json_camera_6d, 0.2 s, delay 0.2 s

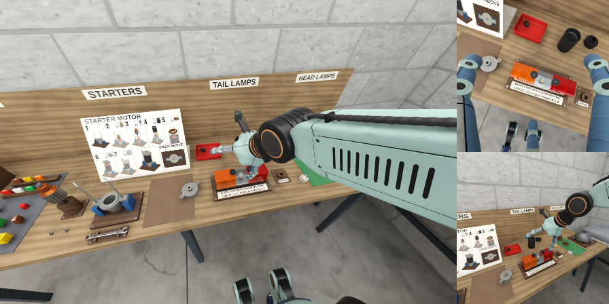R 33 6 488, -26 13 96, 96 9 25, 142, tips 0 -82 147, 71 41 146, -70 41 147. Base. Camera 615, 0 -72 -69
{"arm": {"position": [0.033, 0.006, 0.488], "rotation": [0.055, -0.987, 0.153, 0.964, 0.092, 0.251], "gripper": 0.142, "thumb": [0.000, -0.082, 0.147], "index": [0.071, 0.041, 0.146], "middle": [-0.070, 0.041, 0.147]}, "base": [0.000, 0.000, 0.000]}

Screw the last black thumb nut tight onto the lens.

{"done": true}
